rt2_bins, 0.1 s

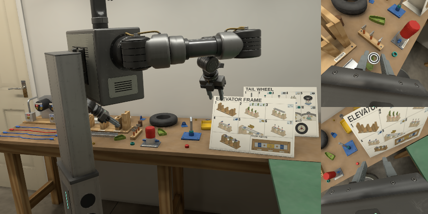R 555 -129 1113, 45 21 -87, 42 -91 0, 45. L 254 406 903, 72 -23 -66, -31 -95 0, 34. Base. Camera -381 -1099 1444, 51 81 -27, 84 -55 -5

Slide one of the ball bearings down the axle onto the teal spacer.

0 128 128 128 128 128 128 150 145 115 132 128 127 120 199 128 128 128
